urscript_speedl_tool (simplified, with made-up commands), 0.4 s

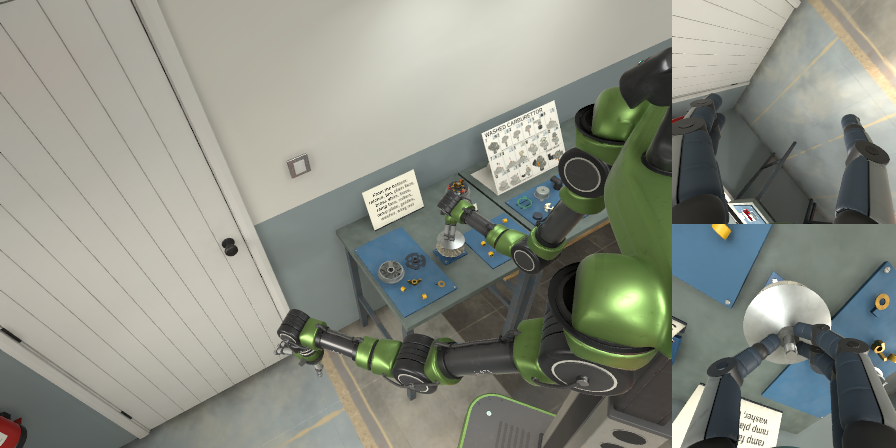R 273 1251 1111, -2 100 -3, -39 -3 -92, 14, tips 0 -13 145, 12 19 146, -12 17 147. L -296 1166 577, -43 88 20, 79 48 -38, 126, tips 0 75 145, 12 -74 147, -12 -74 147. Base. Camera 2184, -11 71 70, 99 15 0

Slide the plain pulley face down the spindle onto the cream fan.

right: speedl(in_tool([0.001, -0.002, 0.056, 0.00, -0.01, 0.00]), a=5)
right: rq_move(255)
right: set_thumb([0.000, 0.000, 0.000])
right: set_index([0.000, 0.000, 0.000])
right: set_middle([0.000, 0.000, 0.000])
left: speedl(in_tool([0.000, 0.000, 0.000, 0.00, 0.00, 0.00]), a=5)
left: rq_move(0)
left: set_thumb([0.000, 0.000, 0.000])
left: set_index([0.000, 0.000, 0.000])
left: set_middle([0.000, 0.000, 0.000])
set_base([0.000, 0.000, 0.000])
